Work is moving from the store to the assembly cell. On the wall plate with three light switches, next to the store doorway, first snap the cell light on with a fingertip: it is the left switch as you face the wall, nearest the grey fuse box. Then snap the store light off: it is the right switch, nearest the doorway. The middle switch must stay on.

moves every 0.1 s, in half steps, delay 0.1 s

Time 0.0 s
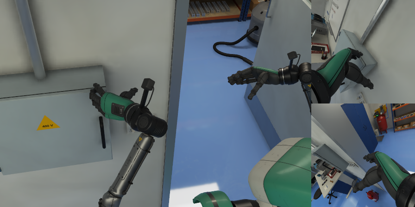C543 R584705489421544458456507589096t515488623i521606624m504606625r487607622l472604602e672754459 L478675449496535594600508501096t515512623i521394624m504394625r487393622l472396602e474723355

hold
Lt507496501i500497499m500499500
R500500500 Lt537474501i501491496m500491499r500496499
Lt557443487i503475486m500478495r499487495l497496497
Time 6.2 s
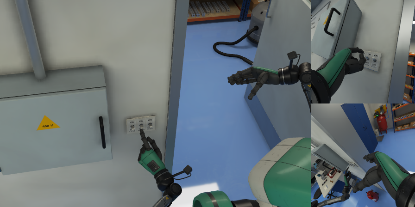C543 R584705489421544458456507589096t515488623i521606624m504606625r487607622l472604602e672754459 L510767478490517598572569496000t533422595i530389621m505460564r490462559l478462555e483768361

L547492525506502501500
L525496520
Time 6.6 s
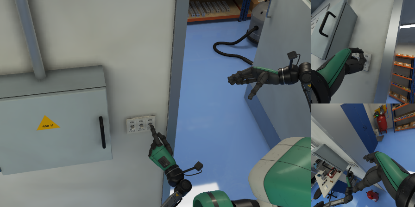C543 R584705490421544458456507589096t515488623i521606624m504606625r487607622l472604602e672754459 L514766482490515598572570497000t533422595i529390621m505460564r490462559l478462555e488776365

hold
L500500500
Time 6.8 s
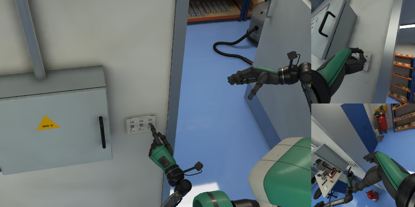C543 R584705489421544458456507589096t515488623i521606624m504606625r487607622l472604602e672754459 L514766481491515598572570496000t533422595i529390621m505460564r490462559l478462555e488775365

L496500509
L493502523e501504516
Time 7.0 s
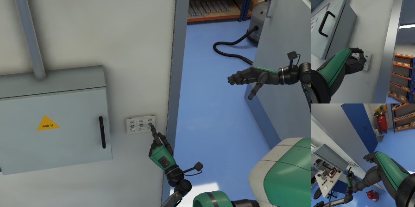C543 R584705489421544458456507589096t515488623i521606624m504606625r487607622l472604602e672754459 L514766483491515598572570496000t533422595i529390621m505460564r490462559l478462555e488776365

L492504531
L493508530
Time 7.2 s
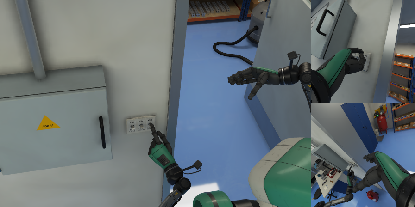C543 R584705489421544458456507590096t515488623i521606624m504606625r487607622l472604602e672754459 L513767485491515598572570496000t533422595i529390621m505460564r490462559l478462555e488776367

L495516522
L498526511
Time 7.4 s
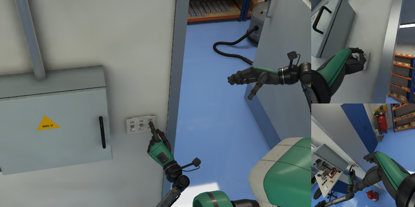C543 R584705490421544458456507589096t515488623i521606624m504606625r487607622l472604602e672754459 L513768488491515598572570496000t533422595i529390621m505460564r490462559l478462555e489778369

L500534500
L502538496
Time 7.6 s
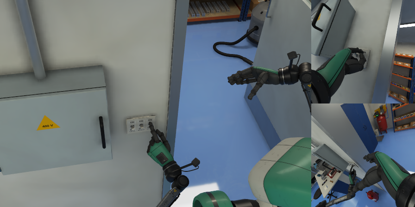C543 R584705489421544458456507589096t515488623i521606624m504606625r487607622l472604602e672754459 L513771488491514599571570497000t533422595i531387620m505460564r490462559l478462555e490779369

L504538483i498502501
L506528468i496504502
